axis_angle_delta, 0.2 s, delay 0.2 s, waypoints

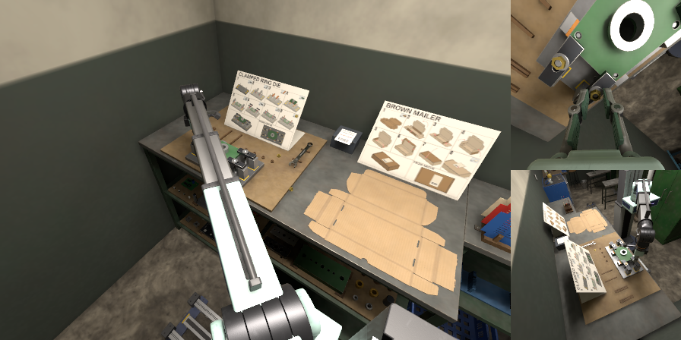R 705 -480 128, 0 0 -100, -73 68 0, 24. Base. Camera 1 102 792, 41 -59 -70, -83 -56 0

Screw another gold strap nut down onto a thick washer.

position: 0.1 0.0 0.0; rotation: 0.00 0.00 1.00 47.8
